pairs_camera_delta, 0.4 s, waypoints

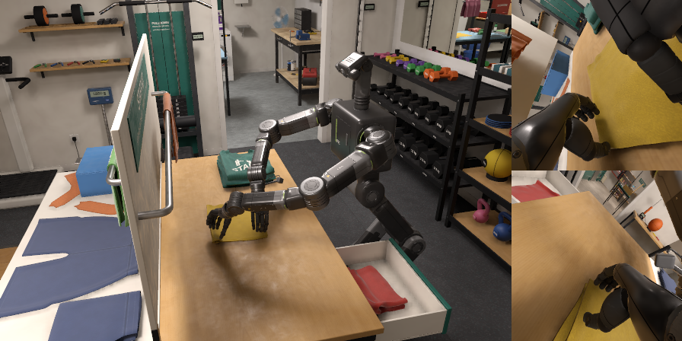R 27 234 1780, -5 90 43, 17 43 -89, 55, tips 15 12 124, 21 82 125, 4 82 125, -12 82 122, -28 84 110. L -156 257 1749, -30 90 33, 38 43 -82, 55, tips 15 -12 125, 21 -82 125, 4 -82 125, -12 -82 122, -28 -84 109. Base. Camera 1837, -3 -90 -44

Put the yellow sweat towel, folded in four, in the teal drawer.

R: position x=-2 y=+12 z=+12 grip=+1 thumb thumb_x=+0 thumb_y=-1 thumb_z=+0 index index_x=+0 index_y=+0 index_z=+0 middle middle_x=+0 middle_y=+0 middle_z=+0 ring ring_x=+0 ring_y=+0 ring_z=+0 little little_x=+0 little_y=+0 little_z=+0 | L: position x=-1 y=+13 z=+8 grip=+1 thumb thumb_x=+0 thumb_y=+0 thumb_z=+0 index index_x=+0 index_y=-1 index_z=+0 middle middle_x=+0 middle_y=+0 middle_z=+0 ring ring_x=+0 ring_y=+0 ring_z=+0 little little_x=+0 little_y=+0 little_z=+0 | base forward=+0 left=+0 turn_left=+0.0
